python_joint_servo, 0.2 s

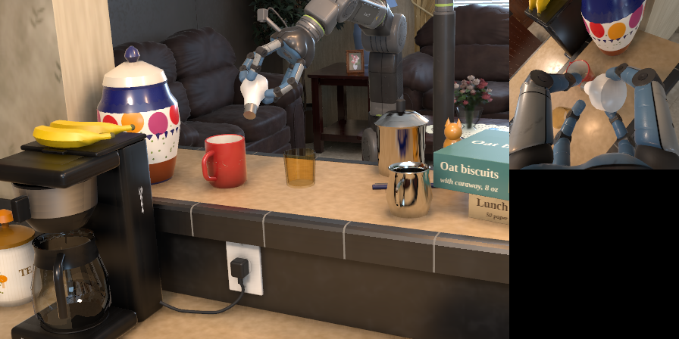R joints -81 6 -34 73 151 -62 17, 473 354 177, 76 14 -63, -49 -52 -70, 61, tips 0 -36 144, 40 -6 145, -6 41 145, -32 0 144. Camera 901 1871 456, -25 -93 -28, -96 28 -6
arm.servo_j([-1.419, 0.099, -0.597, 1.279, 2.635, -1.083, 0.305])
arm.gripper.move(0.061)
arm.move_thumb(0.000, -0.036, 0.144)
arm.move_index(0.040, -0.006, 0.145)
arm.move_middle(-0.006, 0.041, 0.145)
arm.move_ring(-0.032, 0.000, 0.144)

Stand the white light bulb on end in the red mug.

arm.servo_j([-1.378, 0.167, -0.591, 1.200, 2.682, -1.088, 0.075])
arm.gripper.move(0.046)
arm.move_index(0.032, 0.000, 0.143)
arm.move_middle(0.000, 0.031, 0.143)
